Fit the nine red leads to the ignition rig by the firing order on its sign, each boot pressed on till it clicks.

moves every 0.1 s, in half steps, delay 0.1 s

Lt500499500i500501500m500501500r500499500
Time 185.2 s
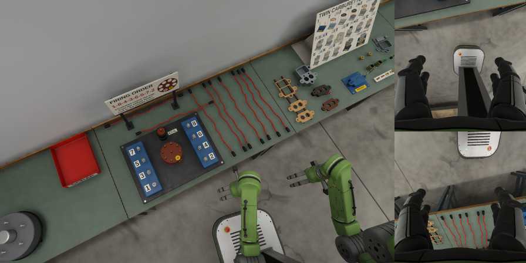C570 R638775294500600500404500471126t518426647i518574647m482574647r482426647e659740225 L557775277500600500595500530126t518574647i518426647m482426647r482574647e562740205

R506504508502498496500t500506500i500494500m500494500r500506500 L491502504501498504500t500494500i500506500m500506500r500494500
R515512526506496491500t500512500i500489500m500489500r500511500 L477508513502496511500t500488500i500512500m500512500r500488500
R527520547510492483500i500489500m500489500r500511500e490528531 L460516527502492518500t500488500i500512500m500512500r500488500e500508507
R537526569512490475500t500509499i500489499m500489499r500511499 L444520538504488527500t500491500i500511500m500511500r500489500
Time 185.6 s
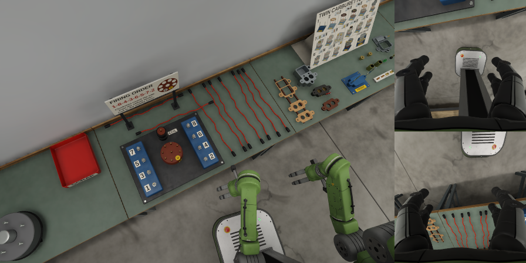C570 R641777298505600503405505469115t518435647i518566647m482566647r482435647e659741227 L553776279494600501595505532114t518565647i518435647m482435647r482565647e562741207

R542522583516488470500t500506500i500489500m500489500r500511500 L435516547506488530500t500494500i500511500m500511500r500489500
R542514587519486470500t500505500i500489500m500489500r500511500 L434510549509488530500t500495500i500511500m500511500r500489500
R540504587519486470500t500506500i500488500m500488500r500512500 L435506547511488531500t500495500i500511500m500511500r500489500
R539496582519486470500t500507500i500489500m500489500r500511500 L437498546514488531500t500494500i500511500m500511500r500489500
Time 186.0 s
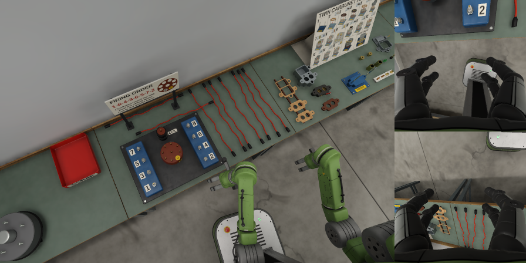C570 R651781316525596515412529462094t518443647i518553647m482553647r482447647e656748237 L539779290473596504588523541093t518556647i518448647m482448647r482552647e562744214

R538488581520486472500t500508500i500489500m500489500r500511500 L438490547516488530500t500492500i500511500m500511500r500489500
R535482580521486471500t500508500i500488500m500488500r500512500 L441484548517490529500t500492500i500511500m500511500r500489500
R532476580521486471500t500508500i500488500m500488500r500512500 L441480548519492528500t500491500i500512500m500512500r500488500
R530470579521484471500t500509500i500488500m500488500r500512500 L443478548522492529500t500491500i500512500m500512500r500488500
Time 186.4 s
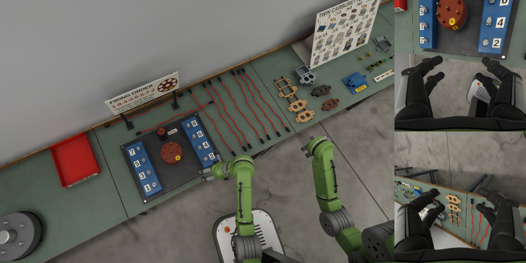C570 R659778335542585530425552458071t518452647i518539647m482539647r482461647e653752246 L524777301452587511578536552071t518548647i518460647m482460647r482540647e561748221

R526464577521484474500t500509500i500495500m500495500r500505500e494500526 L448472548522492529500t500491500i500506500m500506500r500494500
R523460574521484474500t500510500i500495500m500495500r500505500 L449466547522494526500t500490500i500506500m500506500r500494500
R521456570522484473500t500512500i500496500m500496500r500504500 L451464545524496525500t500488500
R517452568522484473500t500502500i500494499m500494499r500506499 L455460545525496526500t500497499i500506499m500506499r500494499
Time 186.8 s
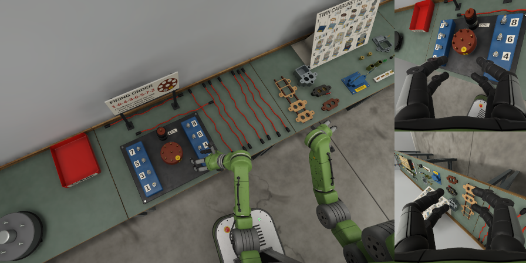C570 R665770353554570547443571459051t518464647i518531647m482531647r482469647e651752253 L512771312436574520567541562051t518536647i518469647m482469647r482531647e560751227

R512448564521484474500t500509498i500482496m500482496r500518496 L457456544527498525500t500490497i500517495m500517495r500483495
R510446561521482474500t500504500i500499500m500499500r500501500 L462454543527500522500t500497500i500501500m500501500r500499500
R506444559521482474500t500509498i500492498m500492498r500508498 L463452542527500522500t500491499i500508498m500508498r500492498
R503442554522482475500t500500501i500508502m500508502r500492502 L468450541529500521500t500500501i500492502m500492502r500508502
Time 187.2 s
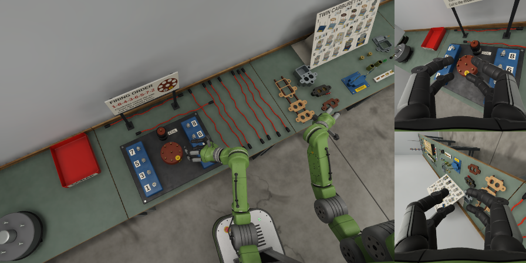C570 R668759368559551563464586465033t518472646i518521645m482521645r482479645e650753258 L503761323424557532559539571033t518527646i518479645m482479645r482521645e559753231

R498440550522482475500i500506501m500506501r500494501 L472448541529504521500
R495440547521480474500t500498501 L475446539529506521500t500503501
R492440544521480474500 L477446537530506519500
R489438541519480475500 L481446537530508516500
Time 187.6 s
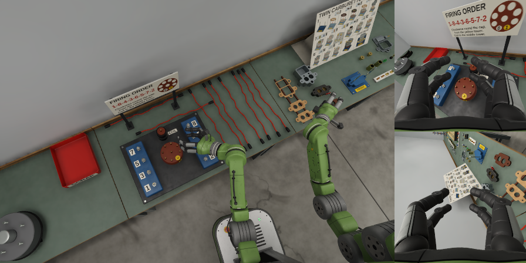C570 R667746380557529577485596475039t518472647i518527647m482527647r482473647e649754261 L496749332418536543555532577038t518527646i518473646m482473646r482527646e558754233

R484440537519480475500 L485446535530510516500
R481442532519480475500 L488444532528510517500
R479442529519480475500 L493444532527512515500
R476442526520480477500 L496444529529514514500
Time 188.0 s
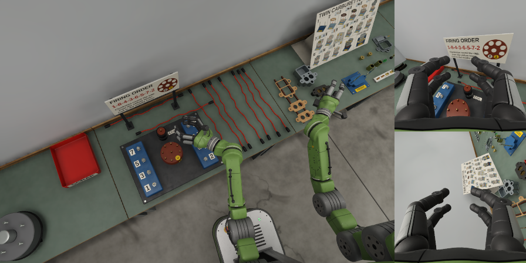C570 R663732389548508587507599488039t518472647i518528647m482528647r482472647e649754264 L493737341418516555557521579039t518528647i518473646m482473646r482527646e557755236

R471446522518478476500 L499446527528516512500
R469448519516478474500 L504446527528518512500
R466450514518478476500 L507448524527520511500
R463454510518478476500 L510452522525522512500
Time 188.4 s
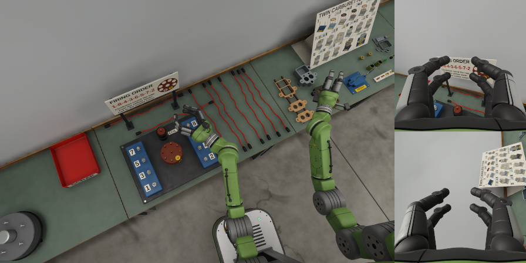C570 R656720395534488593526596503039t518472647i518528647m482528647r482472647e650754265 L493724348425496566565510575039t518528647i518473646m482473646r482528646e556756237

R461458507515478475500 L513452523524522510500
R462460504514478474500 L516456520523524509500
R460464501514478474500 L518458516520526508500
R458468499514478474500 L523460516519528506500
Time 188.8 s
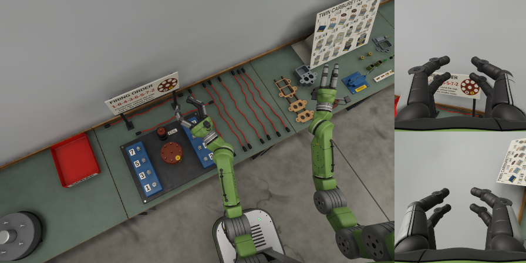C570 R647710397514473595542589519039t518472647i518528647m482528647r482472647e651754266 L497714354438479576577503564039t518528647i518472646m482472646r482528646e554757237

R456474496514478474500 L525464515517528508500
R456476492512478475500 L525470512516530506500
R459482489510478476500 L526476509512530504500
R463486489510480479500 L525480505508528504500
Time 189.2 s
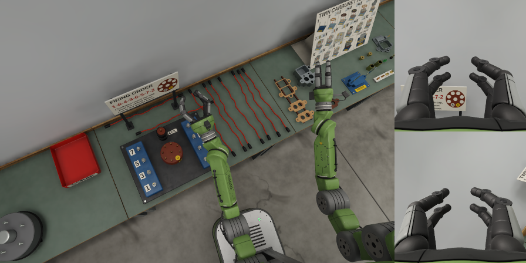C570 R637705397493464593554577534039t518472647i518528647m482528647r482472647e652751265 L503706358457467584589500546039t518528647i518472646m482472646r482528646e552756237

R467490486508482480500 L524484503508524504500
R469494487506484481500 L520488501507522503500
R470498489506484481500 L522492500504524502500
R469500487505484479500 L525494498501524502500
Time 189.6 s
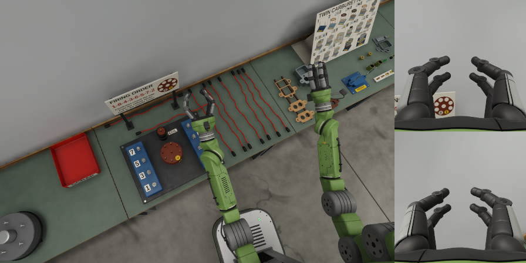C570 R629703394475461589560566546039t518472647i518528647m482528647r482472647e653743263 L508703359473461588596500529039t518528647i518472646m482472646r482528646e552744233

R466504482506482477500 L528498498498528501500
R464510479506478474500 L532504497497532502500
R464514476505478472500 L530512494493534500500
R465518473505478472500 L528518491490534500500
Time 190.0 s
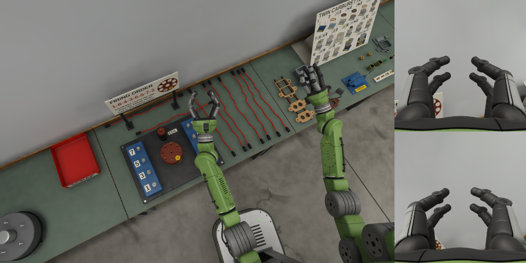C570 R620705391455464582563552557039t518472647i518528647m482528647r482472647e654739263 L515704359494463593600501507039t518528647i518472646m482472646r482528646e551731230

R466524472504478471500 L524524486487532499500
R471528471503478472500e506500505 L521530485484530498500
R475532471503478472500e507512507 L519534482482528498500
R480536470501478470500 L514538478479526497500e487504499
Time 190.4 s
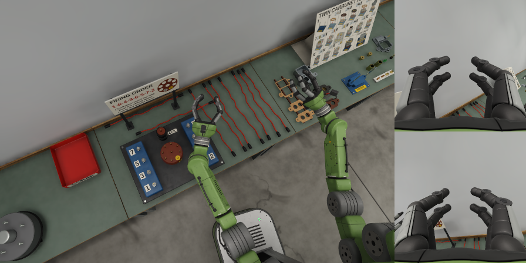C570 R612711385436474572563537569039t518472647i518528647m482528647r482472647e655737262 L521710357516473595599500484039t518528647i518472646m482472646r482528646e549730229

R486542469501480470500e505500507 L509544474476524497500e486516497
R489544469501480470500e507490503 L505544472475522495500e487514499
R494540470500482471500e507490503 L503544472475520495500e487510499
R498538472498484475500 L500540471476516497500
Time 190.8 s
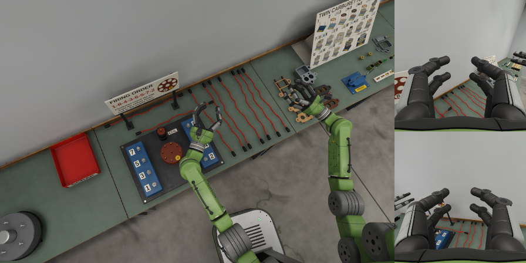C570 R609721378422489561558522578039t518472647i518528647m482528647r482472647e657738263 L523721351532489594594493468039t518528647i518472646m482472646r482528646e547732228

R499536477498486479500 L498534475480512499500
R502526482499490484500 L498526482484508498500
R504518488499494488500 L499516488490504500500
R502508492 L499508491496502501500
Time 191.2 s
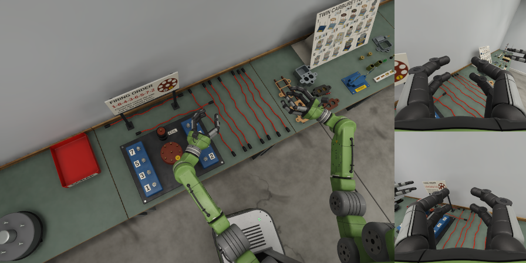C570 R609729373416502554554515583039t518472647i518528647m482528647r482472647e658737263 L523729347539502592591486462039t518528647i518472646m482472646r482528646e545732227

R499500496499498498500
hold
hold
hold
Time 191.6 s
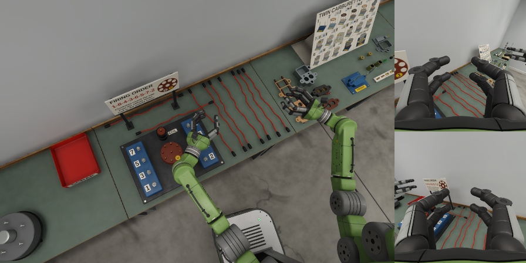C570 R609730373415504553553515583039t518472647i518528647m482528647r482472647e658737263 L523730346539503592591486461039t518528647i518472646m482472646r482528646e545732227

hold
hold
R502498496 L502496496
R502496496
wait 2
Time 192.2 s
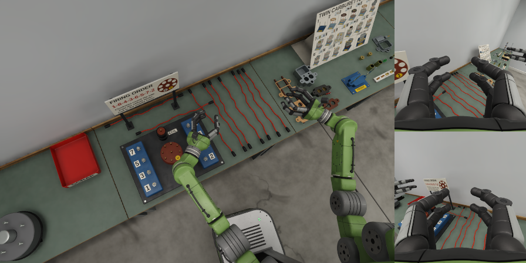C570 R609729373415504553553515583039t518472647i518528647m482528647r482472647e658737263 L523729346539503592591486461039t518528647i518472646m482472646r482528646e545732227

hold
R501502497 L501502497
R501512497e500514500 L501510497e498512501
R501524497e500528500 L501522497e498526501
R501536497e500538500 L501536497e498538501
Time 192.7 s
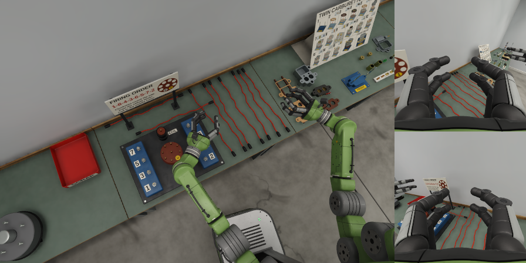C570 R609732373415504553553515583039t518472647i518528647m482528647r482472647e658738263 L523731346539503592591486461039t518528647i518472646m482472646r482528646e545733227

R501544497e500542500 L502544499e498542501
R501550497e500546500 L502550499e498546501
R501548497e500544500 L501548497e498546501
R501542497e499542503 L501542497e498542501
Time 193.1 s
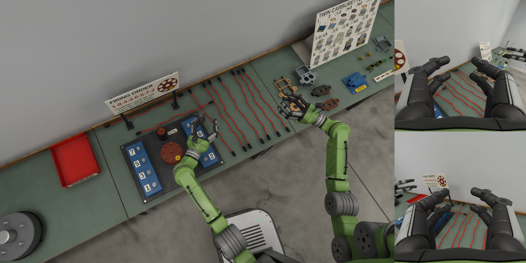C570 R609742373415504553553515583039t518472647i518528647m482528647r482472647e658747262 L523742346539503592591486461039t518528647i518472646m482472646r482528646e545742227

R501538497e499542503 L501538497e498540501
R501538497e499542503 L502538496e498542501
R501538497e499540503 L501538497e498542501
R502538499e499540503 L501536497e499540503
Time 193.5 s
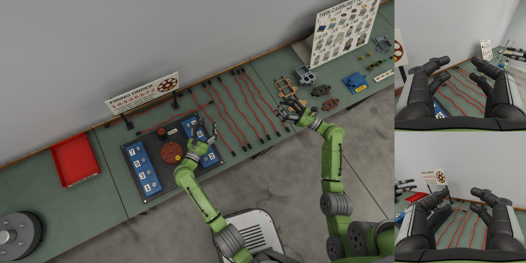C570 R609751373415504553553515583039t518472647i518528647m482528647r482472647e658757262 L523751346539503592591486461039t518528647i518472646m482472646r482528646e545751227

R502540499e499540503 L501538497e499540503
R501538497e500540500 L502540499e499540503
R501536497e500540500 L502538499e499540503
R501536497e499540503 L501536497e498540501
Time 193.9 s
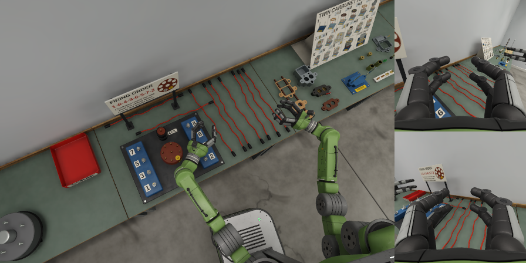C570 R609760373415504553553515583039t518472647i518528647m482528647r482472647e658765262 L523760346539503592591486461039t518528647i518472646m482472646r482528646e545760227

R501534497e499538503 L501532497e498538501
R501524497e499534503 L501524497e498534501
R501512497 L501512497e499520503
L501502497
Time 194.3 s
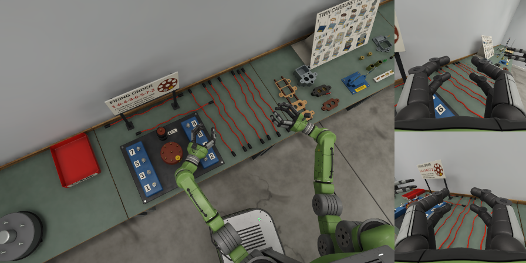C570 R609767373415504553553515583039t518472647i518528647m482528647r482472647e658774263 L523767346539503592591486461039t518528647i518472646m482472646r482528646e545769227

hold
hold
hold
hold
B505501498
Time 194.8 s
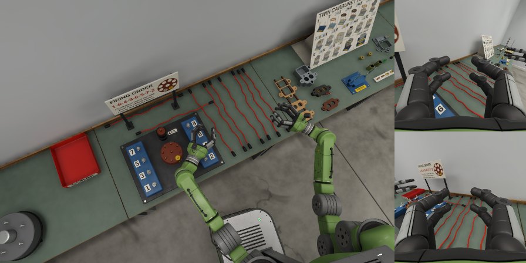C570 R609767373415504553553515583039t518472647i518528647m482528647r482472647e658775263 L523767346539503592591486461039t518528647i518472646m482472646r482528646e545769227

B516503494
B529505489
B538507485
L495508511497500499500 B542507484
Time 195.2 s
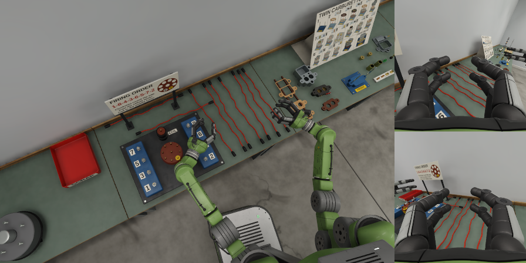C570 R609766379417503555555514582039t518472647i518528647m482528647r482472647e656775268 L523766355541503591590487459039t518528647i518472646m482472646r482528646e542769234

B539507485
B531505488
B518503493
hold
